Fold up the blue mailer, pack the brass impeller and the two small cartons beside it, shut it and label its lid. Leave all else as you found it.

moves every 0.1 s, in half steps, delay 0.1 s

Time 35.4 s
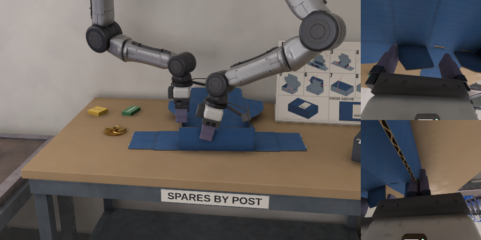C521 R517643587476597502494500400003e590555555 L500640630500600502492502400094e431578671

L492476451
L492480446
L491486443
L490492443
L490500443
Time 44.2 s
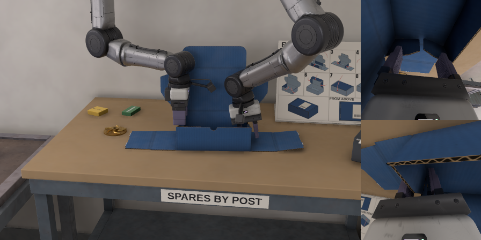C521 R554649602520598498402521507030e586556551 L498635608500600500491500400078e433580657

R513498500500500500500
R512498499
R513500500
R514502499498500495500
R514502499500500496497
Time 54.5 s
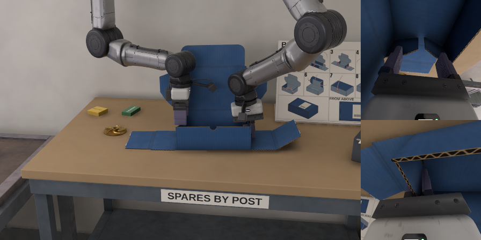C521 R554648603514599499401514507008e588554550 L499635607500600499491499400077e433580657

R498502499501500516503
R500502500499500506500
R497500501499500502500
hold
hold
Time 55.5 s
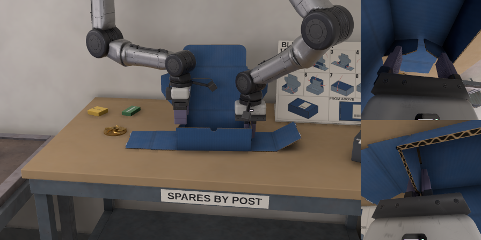C521 R553648603501600500400501507007e592552551 L499634607501600499491499400078e434580657

hold
R500502500501500503500 L496514503
R498502499 L494522503501500503500
L493524505
hold
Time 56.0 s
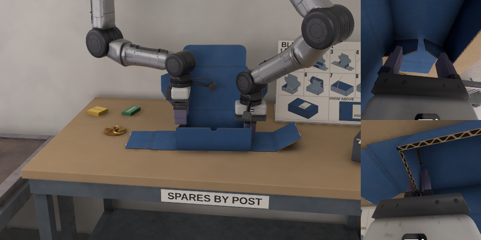C521 R553648603500600500400500507007e592551551 L499634607500600499491499400077e433580657

hold
R500502500
R500504500
R500508500
R500514500
R500516500
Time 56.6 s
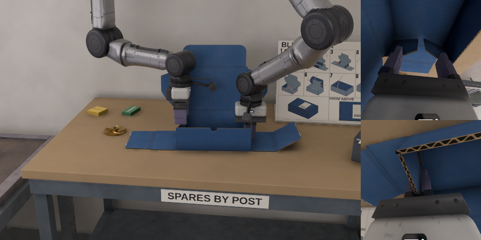C521 R553649602500600500400500507007e591552551 L499634607500600499491499400077e433580657

R499516502
R500518500
R499516497 L490524502499500502500
L491522504
hold
hold
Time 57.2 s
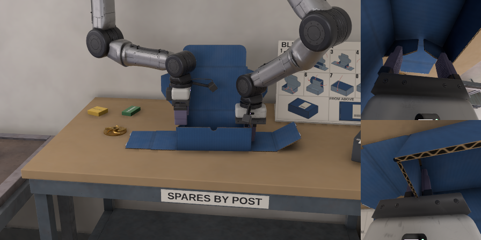C521 R553651603500600499400500507007e591553552 L499634607501600501491501400077e434580656

R499500497502500501492
R499488497
R499484497 L491522504
R498484499
hold
R500498500500500500505
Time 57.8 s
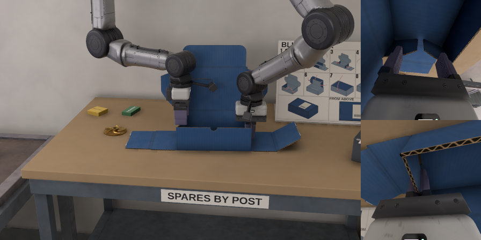C521 R553648602500600500400500507003e592552551 L499634607501600499491499400077e434580656

R500500500
R500504500
R500510500
R499516502
R497522501
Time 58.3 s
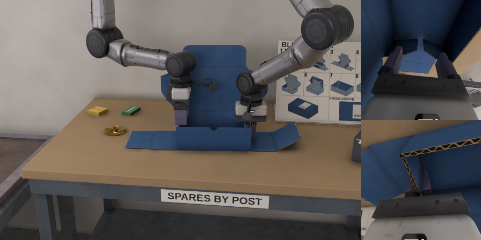C521 R554649602500600500400500507006e591552551 L499634607501600499491499400077e433580656

R497524501
R496524498
hold
R497522496
hold
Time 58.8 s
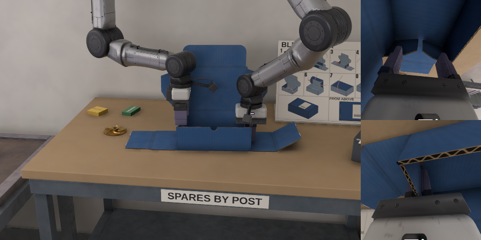C521 R554651603499600499400499507006e590553552 L499635607501600501491501400077e434580656

hold
R497504496503500499493
R498488495
R497482496
R497484501
R499492502
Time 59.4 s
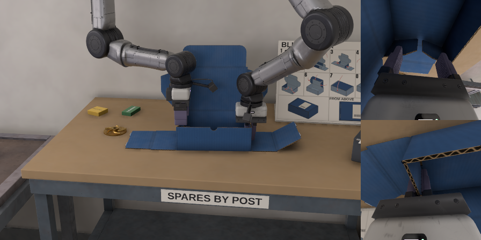C521 R553649602500600500400500507005e591552551 L499635607501600500491500400077e434580656

R499496502500500500505
R501500503
R501504503
R501510503
R499516502
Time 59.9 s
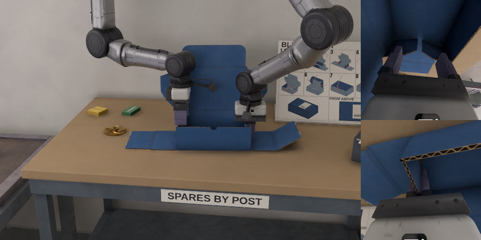C521 R553648602500600500400500507006e591552551 L499635607501600500491500400077e434580656

R497524501
R497526501
R498522499
R496522498
hold
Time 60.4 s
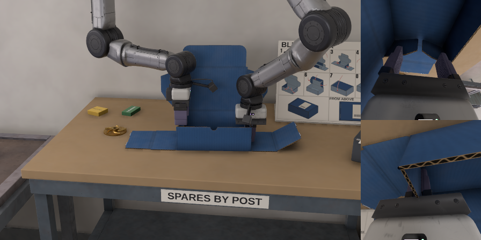C521 R553651603500600499400500507006e590553552 L499635607501600500491501400076e434580656

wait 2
R498512499503500499518
R498504499
R498498499
R498490499
R499466497
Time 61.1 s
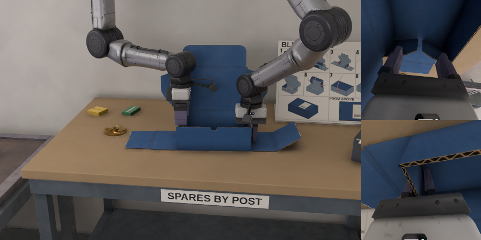C521 R553650602500600499400500507021e590553551 L499635607501600500492500400077e434580656

R499436497
R501416498e539458487
R504412500499500502476
R526426498500500509500
R552448496501500519500
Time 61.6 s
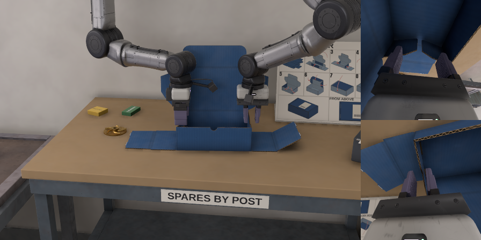C521 R554633602499600500400499507024e598545548 L499635607501600499491500400077e434580656

R579480492503500533500
R591502494504500543500
R587512494504500540500
R574514496503502533500
R561516496503502529500
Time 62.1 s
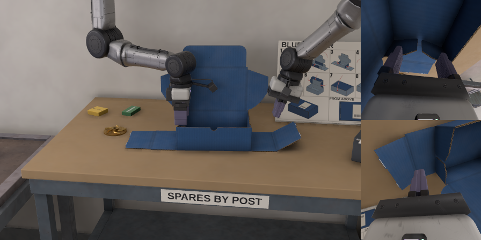C521 R575630600470595502405470507000e616525553 L499635607501600499491499400077e433580656

R561518496502502526500
R563522497502500526500
R563524497501500528500e490522502
R563528497502500530500
R566540494504500536500
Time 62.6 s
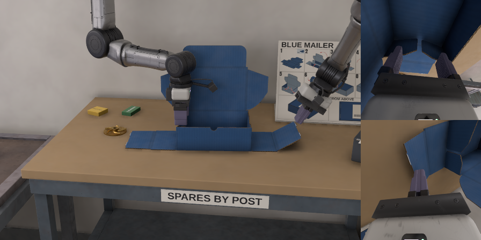C521 R592635599448585503415448507000e620523558 L499635607501600499491499400077e434580656

R559550500506500535500
R517556502504500527500
R473558504502500517500
R449546507
R443530506
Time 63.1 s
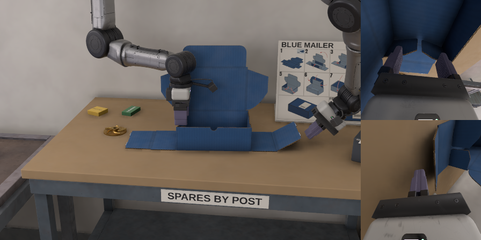C521 R597648598429571506430429506000e611541563 L499635607501600499491499400077e434580656

R444516504500498500500
R444508504
R449502507
R453498507
R460492506
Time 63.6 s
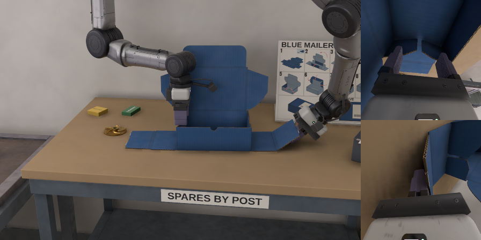C521 R584651599429571505430429505000e607545562 L499635607501600499491499400077e434580656

R469486504
R478474504500500496500
R476466503499500493500
R478462502499500488500
R478466502499500488500
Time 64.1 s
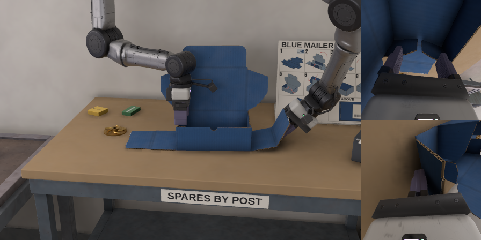C521 R577644600432574505427432505000e609540559 L499635607500600499491499400077e433580656

R485478503
hold
hold
R490504502497500492516
R486502501497500485530e511490508
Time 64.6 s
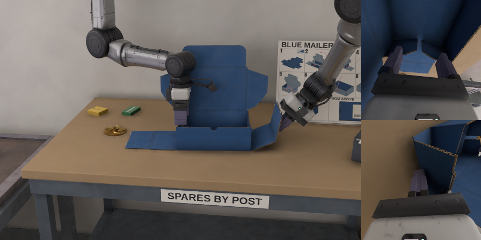C521 R575641600436577505423436506000e612535557 L499635607500600499491499400077e433580656

R478492502497500476500
R476480503498500470540
R470476502497500467533
R470476502498500465538
R469480504499500468500
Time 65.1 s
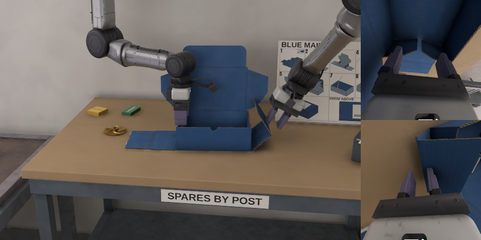C521 R570637600457590503410457507033e616530557 L499635607500600499491499400077e433580656

R470486505498500474534
R473492504499500486500
R478494504499500497528
R478496504502500513500
R473500504503500529514
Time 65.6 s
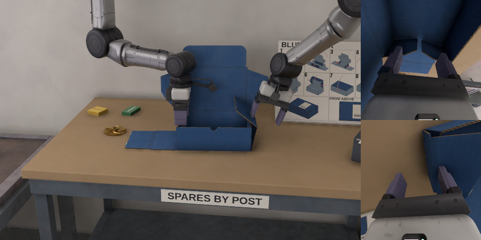C521 R564633601469595502405469507078e613531554 L499635607500600499491499400077e434580656

R469502504503500538500
R460500506504500540488
R453504507504500531500
R446512508502502517474
R447516506499500497500
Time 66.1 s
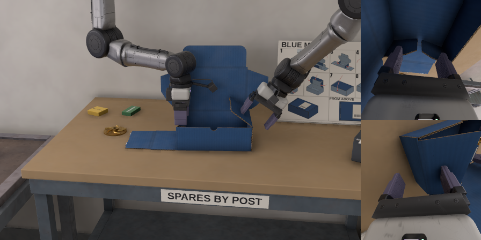C521 R555634601443582504418443506078e614533558 L499635607500600499491499400077e433580656

R457516504498500478482
R473522504496500464500
R487534502496500452494
R495544502495500445500
R493550501496502444500
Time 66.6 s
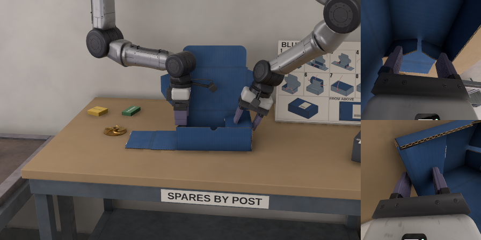C521 R548639602467594502406467507050e605542554 L499635607500600499491499400077e433580656

R502550501497502442500
R509542500496502439496
R513530500496502448500
R511518501496500464460
R506510501497500480490
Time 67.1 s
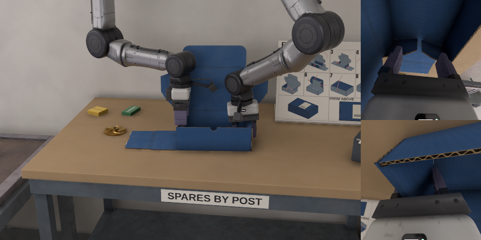C521 R551648602515599499401515508044e586555550 L499635607500600499491499400077e434580656

R499504502499500493490
R504504500500502496490e504502505
R504504500499502493490
R507502499499500493490
R509502500498500495472
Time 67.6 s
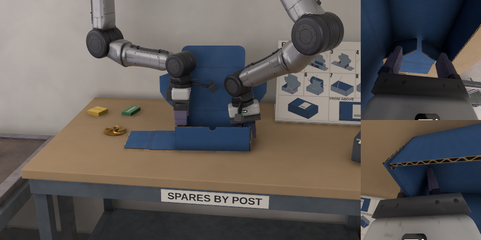C521 R552648602518598499402518508026e585556550 L499635607500600499491499400077e434580656

R509502500499500497500
R504502500499500497491
R502502501500502504500
R502504501501502514500
R500502500501500519500
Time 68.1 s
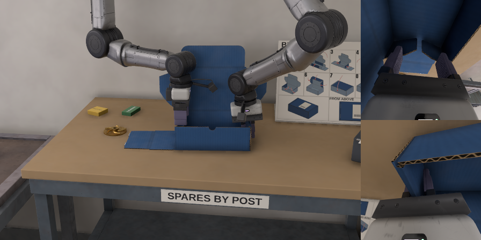C521 R553648602510599499401510507013e588554550 L499635607500600499491499400077e434580656

R502502501501500516500
R502500501500502509500
hold
hold
hold
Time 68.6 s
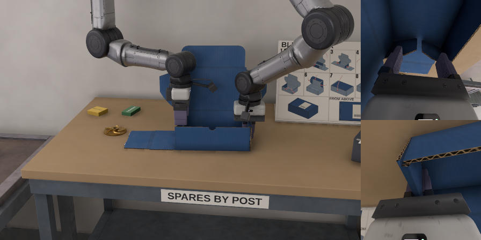C521 R552648602500600500400500508009e592552551 L499635607500600499491499400077e434580656

hold
R502502501
R499506502
R499512502
R498518504
R499522502
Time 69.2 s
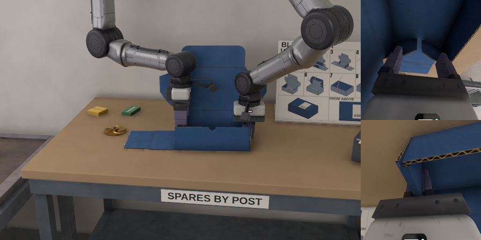C521 R552649602500600500400500507009e591552551 L499635607500600499491499400077e433580656

R499526502
R499526502
R497528501
hold
hold
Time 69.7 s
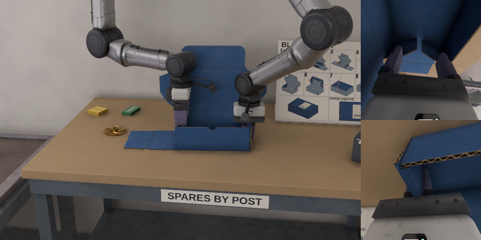C521 R552649602500600500400500507009e591552551 L499635607500600499491499400077e433580656

hold
hold
R497520501 L489500508
R496514503 L483482507502496501460
R496512503 L461468509500474500460
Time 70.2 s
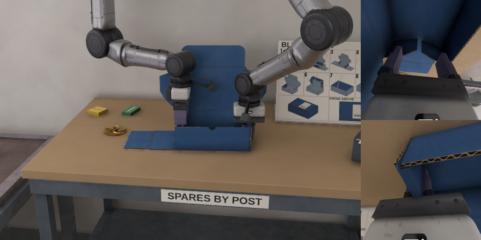C521 R552649602500600500400500507009e591553551 L498634607499600500491500400078e433580657

L437464508500452500460
L417480511500436500500e403482483
L414496509502430501500e400476479
L414506509502426501460e399470476
L415512507500426500460e401466473
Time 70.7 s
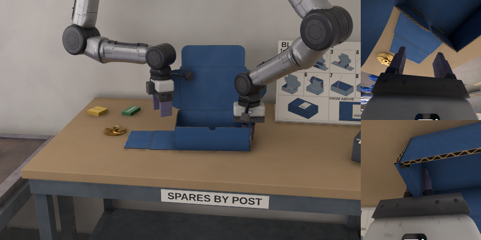C521 R552649602500600500400500507009e591552551 L481629609500600499539500408058e414577653

L417518508500426500460e409462475
L419526507502426501460e419460473
L425532505502426501463e428460473
L427538505500426500500e437462474
L430546504500428500500e448464475
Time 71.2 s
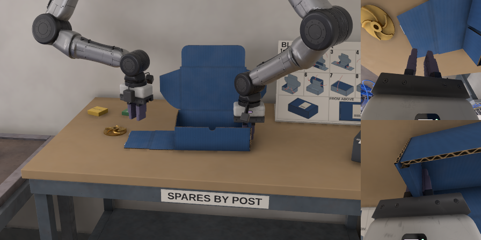C521 R552649602500600500400500507009e591552551 L461635610500600500588500452015e392568646

R497512501499502502495 L435554504500436500500e460470477
R497512501499502502495 L453558503500454500500e483486482
R497512501499502502495 L474556502502474501500e501500489
L490546502
L496534503500498500500
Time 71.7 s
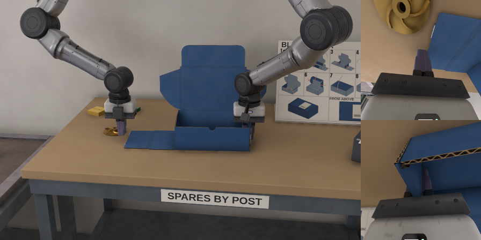C521 R552649602500600500400500508009e591552551 L449649610500600500600500492000e384562641

L496518503
hold
L497502501
hold
hold
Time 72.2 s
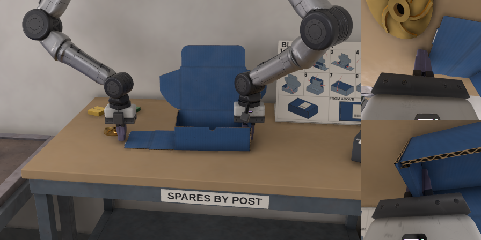C521 R552649602500600500400500508009e591552551 L449652610500600500600500492000e386563640

hold
Le496496486
Le491488461
Le490482443
Le491480436
Le496478435
